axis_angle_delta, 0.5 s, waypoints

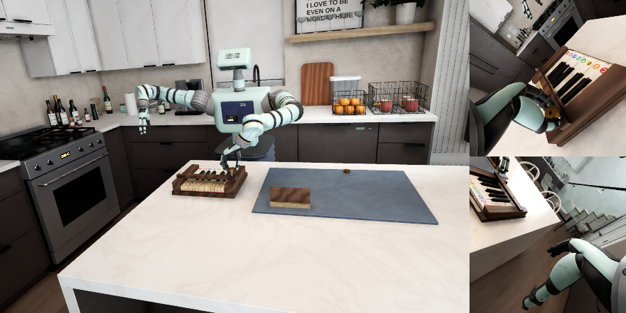R 408 -392 1121, 0 0 -100, 97 25 0, 81, tips 13 -10 103, 20 89 104, 5 90 105. L 610 114 1014, 0 0 -100, -9 100 0, 21, tips 13 -23 105, 20 -56 105, 5 -56 105. Base. Camera 1672 481 1450, -90 -30 -33, -29 95 -8

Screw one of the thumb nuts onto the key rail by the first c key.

right position: 0.0 0.0 0.0; thumb: 0.0 0.0 -0.1; index: 0.0 0.0 0.0; middle: 0.0 0.0 0.0
left position: 0.0 -0.1 -0.1; gripper: 0.6; thumb: 0.1 -1.2 -0.3; index: -0.1 0.6 -0.2; middle: 0.0 0.5 -0.2
base: 0.0 0.0 0.0
